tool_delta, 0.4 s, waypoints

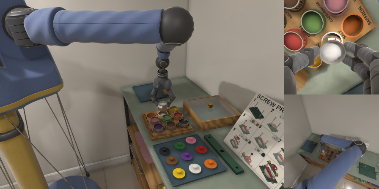R 88 645 1071, 0 100 0, -86 0 51, 44, tips 0 -34 176, 15 33 178, -15 32 178. Camera 749, -3 47 88, 100 6 0

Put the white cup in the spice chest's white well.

R501500506500500500485t500510498i500491498m500494498
